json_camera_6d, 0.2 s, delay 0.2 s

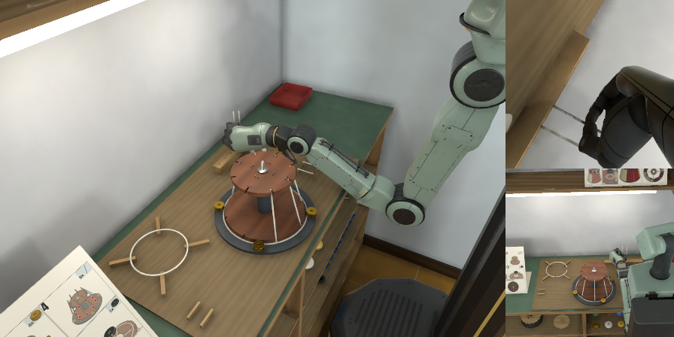R -62 -123 1218, -40 -41 82, -91 30 -29, 0, tips 22 46 129, 25 62 131, 8 53 79, -14 50 71. Base. Camera 779, -5 -77 -63
{"arm": {"position": [-0.062, -0.123, 1.218], "rotation": [0.126, 0.860, 0.494, -0.908, 0.300, -0.291], "gripper": 0.000, "thumb": [0.022, 0.046, 0.129], "index": [0.025, 0.062, 0.131], "middle": [0.008, 0.053, 0.079], "ring": [-0.014, 0.050, 0.071]}, "base": [0.000, 0.000, 0.000]}

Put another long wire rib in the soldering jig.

{"arm": {"position": [-0.064, -0.155, 1.159], "rotation": [0.180, 0.891, 0.418, -0.892, 0.327, -0.314], "gripper": 0.000, "thumb": [0.022, 0.052, 0.126], "index": [0.026, 0.057, 0.128], "middle": [0.008, 0.053, 0.077], "ring": [-0.014, 0.051, 0.068]}, "base": [0.000, 0.000, 0.000]}
